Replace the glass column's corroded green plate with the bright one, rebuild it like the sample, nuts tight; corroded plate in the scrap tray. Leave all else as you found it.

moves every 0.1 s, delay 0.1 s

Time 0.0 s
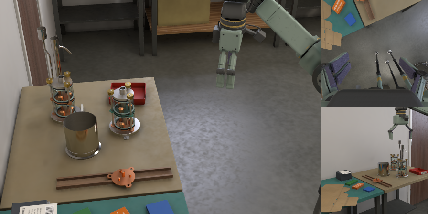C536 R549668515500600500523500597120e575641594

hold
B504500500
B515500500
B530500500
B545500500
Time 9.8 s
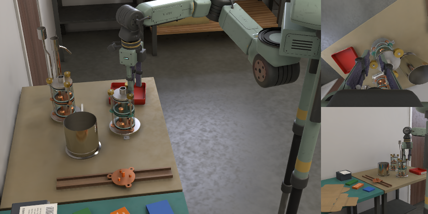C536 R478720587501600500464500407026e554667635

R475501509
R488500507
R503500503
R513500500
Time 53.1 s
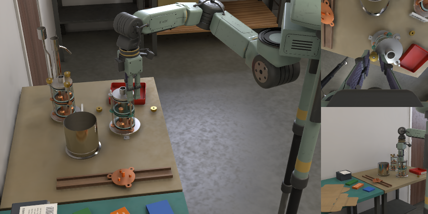C536 R479720573500600499453500588026e545674631

R501500495
R491500490
R486500491
R484500490
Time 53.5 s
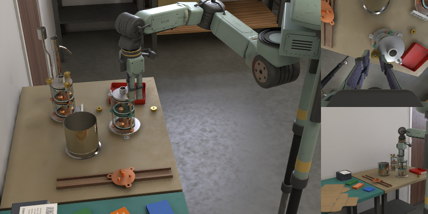C536 R478720571501600500453500588026e544674631

R483500491
R485500494
R490500501
R504500507
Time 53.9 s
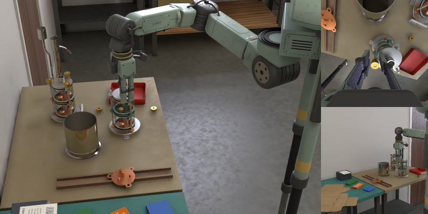C536 R473720569501600500453500588026e540673628

R517500511
R524500514
R523500512
R514500504
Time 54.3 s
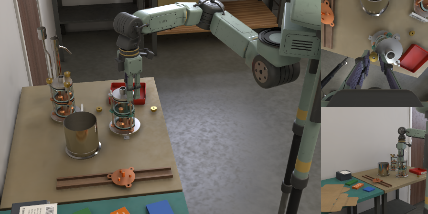C536 R479720573500600499453501588026e545674631

R501500494
R491501490
R486501491
R484500491
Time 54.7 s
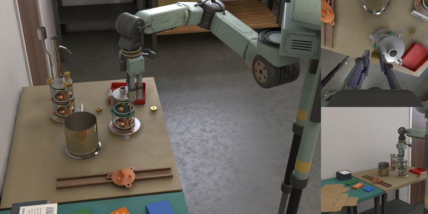C536 R479720572500600500453500588026e546674632

R484500491
R485500495
R489500501
R503500507
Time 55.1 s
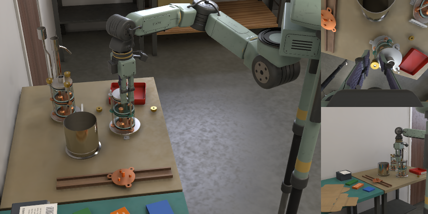C536 R472720569501600500453500588026e539673627

R518500511
R524500513
R523500512
R512500503
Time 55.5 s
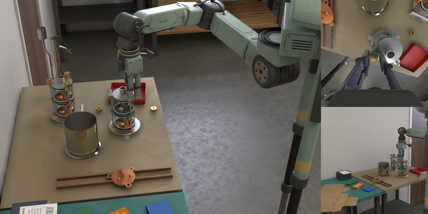C536 R480720573500600500453500588026e545674631

R501500494
R492500490
R486500491
R483500491
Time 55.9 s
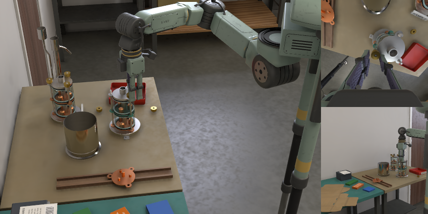C536 R478720571500600500453500588026e544673631

R484500490
R485500495
R490500501
R503500507
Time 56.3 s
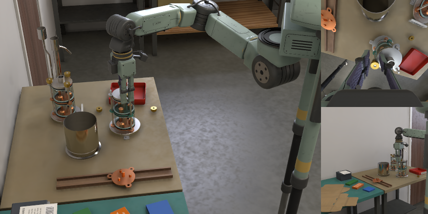C536 R472720569501600500453500588026e540673627

R517500511
R524500513
R524500512
R512500503
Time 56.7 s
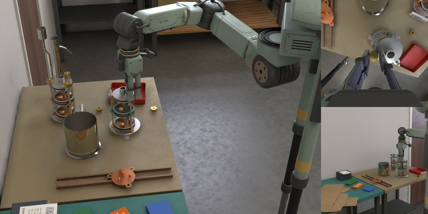C536 R480720573500600500453500588026e546674631

R500500494
R490500492
R486500494500502500500
R490499497500511500500
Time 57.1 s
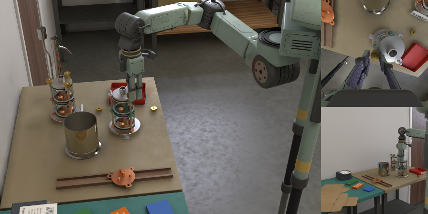C536 R478720572500600500454500589026e545673631

R496499499500521500500
R499498501500533500500
R500498500500540500500e501496500
R501498500500536500500
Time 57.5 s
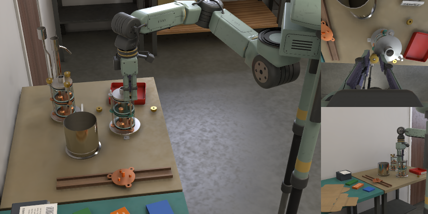C536 R477719571501600500489500599026e544671630

R501498500500527500492
R500499500500518500500
hold
R500500500500491500500
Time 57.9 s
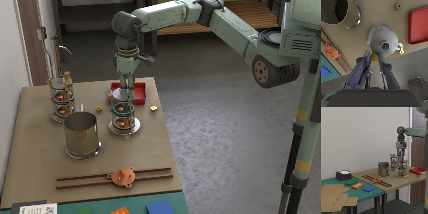C536 R477718571501600500525500597022e545670630

R500500500500477500500
R500500500500464500494
R499499500500456500500
R499499500500460500500
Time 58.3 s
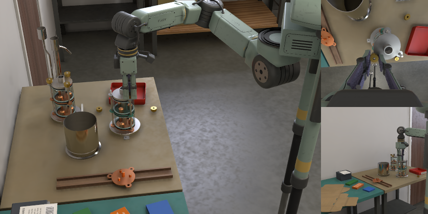C536 R477718571501600500476500597021e544672630

R500499500500470500500
R500498500500481501500
R500498500500491500500
hold
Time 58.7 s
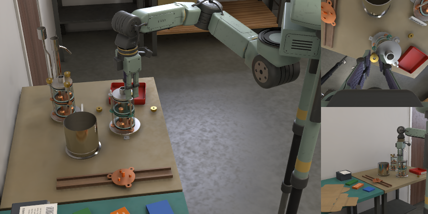C536 R477718571500600500448500585021e544673630

hold
R500495500
R501490500
R503487499500502500500
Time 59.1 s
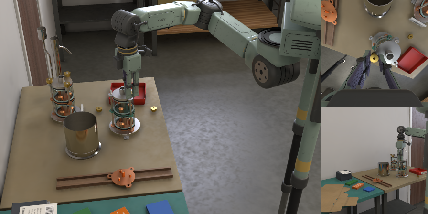C536 R477716571501600500447500585021e543672630

R508486497500505500500
R521490493500509500500
R533495489500512500500
R538500487500514500500
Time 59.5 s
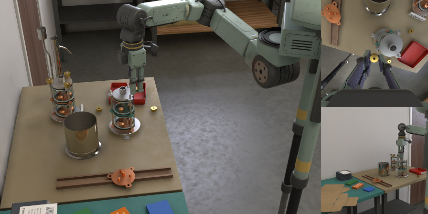C536 R484711569500600500455500589021e545670631

R536508488499514499500
R531522489499517499500
R524536491499519499500
R518547494500520500500
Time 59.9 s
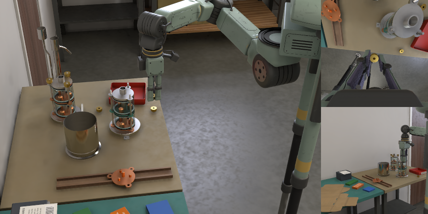C536 R498718565500600500478500597021e553670635

R512550496500519500500
R507551497500518500500
R504550498500516500500
R503545499500514500500
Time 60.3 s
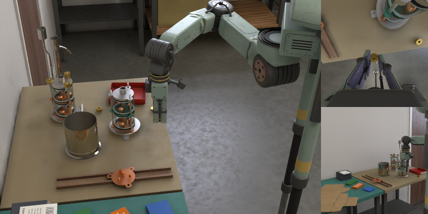C536 R503742563501600500508500600021e555680637

R502536500499511500500
R501526500499507501500
R500518500500504501500
R500512500
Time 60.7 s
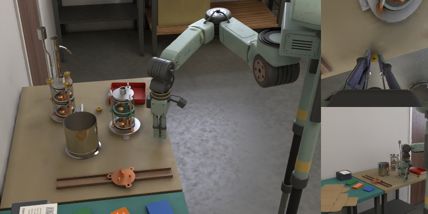C536 R504755563500600500520500598021e555687637

R500509500
hold
R500503500
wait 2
R500503500500500499510
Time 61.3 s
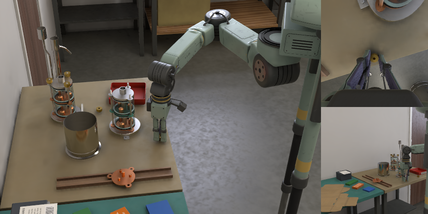C536 R504757563500600500521500598021e555687637

R500503500500500499509
hold
hold
R500497500
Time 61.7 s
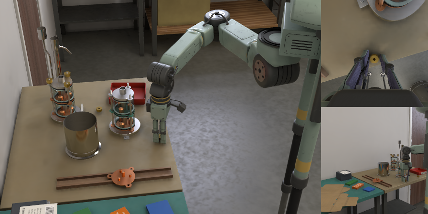C536 R504757563501600500521500598030e555688637

R500491500
R500486500
R500483500500501500500
R500478500500505500500
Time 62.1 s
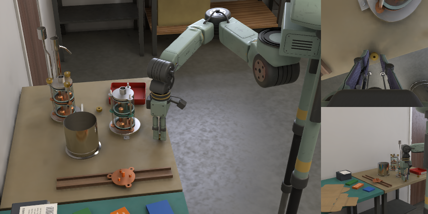C536 R504752563501600500521500598030e555685637

R499468501500508500500e501488500
R498460501500511500500
R496453502500514500500
R494450503500515500500
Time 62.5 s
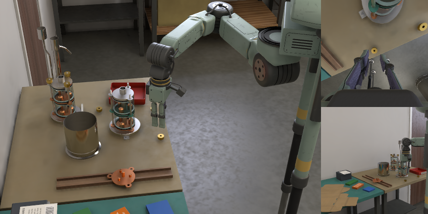C536 R503735564500600500536500593030e556677637

R491448505500517500500
R486454507500517499500
R480460511500517499500
R473472514500516500500
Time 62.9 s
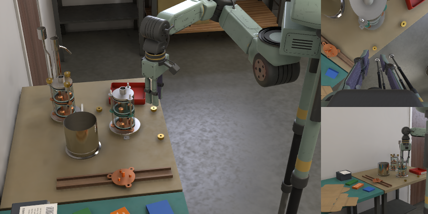C536 R497715567500600500558500581030e555666635

R466486518500515500500
R461497521500513500500
R456500523501513500500
R460503521501512500500
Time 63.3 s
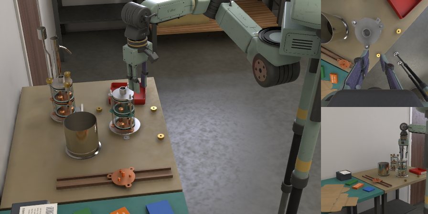C536 R480711575501600499574500567030e549663631

R469506516500511501500
R480511511500508501500
R492516505501504501500
R498516501
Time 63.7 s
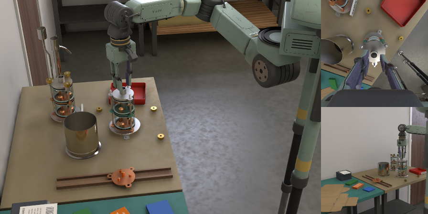C536 R471715579501600499582499558030e545664629

R500514500
R500510500
hold
hold
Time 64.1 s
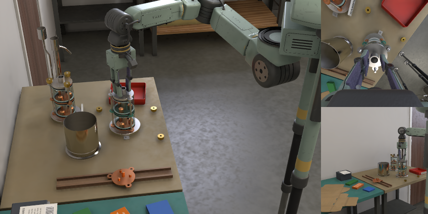C536 R471720579500600500582500558030e545667630

R500500500500500500485
R500500500
hold
hold
hold
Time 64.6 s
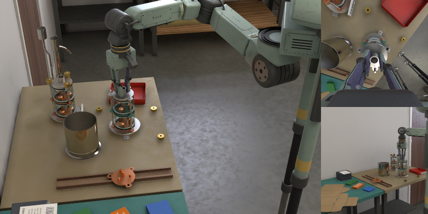C536 R471720579500600500582500558022e545667630

hold
hold
R500500500500500500490
hold
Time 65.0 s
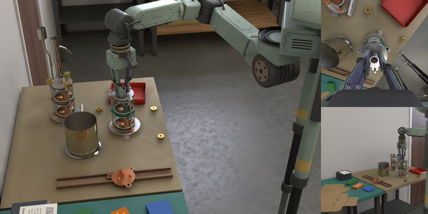C536 R471720579500600500582500558022e545667630

hold
hold
hold
R500495500
R500489500
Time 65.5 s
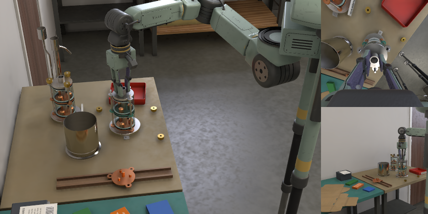C536 R471720579500600500582500558022e545667630

R500483500
R501481498
R502481491
R503484482
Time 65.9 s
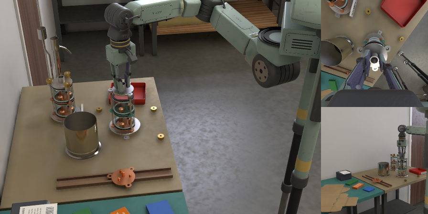C536 R471714579500600500582500558022e545664629

R507490468
R509495455
R509498449
R507499449
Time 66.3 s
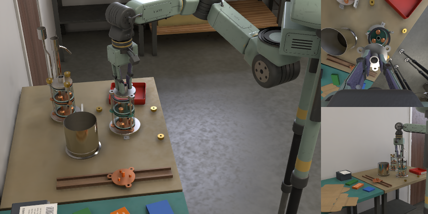C536 R474710563500600500582500558022e538660623

R503499455
R499500464
R496505476
R494514485
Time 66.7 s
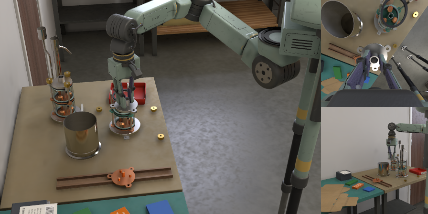C536 R476711545501600500582499558022e530659615

R495529491
R496542493
R498549495
R499551497
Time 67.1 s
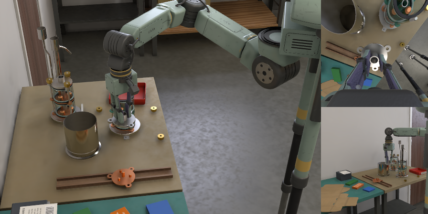C536 R474722542501600500582499558022e527664614

R499550498
R500550499
R501541499
R501529500
